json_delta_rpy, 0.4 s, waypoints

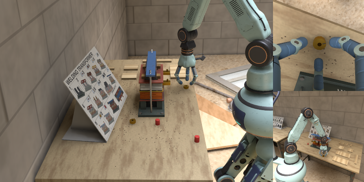R 241 -279 42, 0 -1 -100, 34 94 -1, 43, tips 0 -30 146, 26 15 146, -25 15 146. Base. Camera 655 1386 802, -8 -90 -43, -99 11 -4

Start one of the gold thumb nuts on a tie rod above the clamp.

{"arm": {"position": {"x": 3.1, "y": 2.2, "z": -27.0}, "rotation": {"roll": 0.1, "pitch": -0.1, "yaw": -0.3}, "thumb": {"thumb_x": 0.0, "thumb_y": -0.4, "thumb_z": 0.2}, "index": {"index_x": 0.4, "index_y": 0.4, "index_z": 0.1}, "middle": {"middle_x": -0.3, "middle_y": 0.3, "middle_z": 0.1}}, "base": {"forward": 0.2, "left": -0.3, "turn_left": 0.0}}
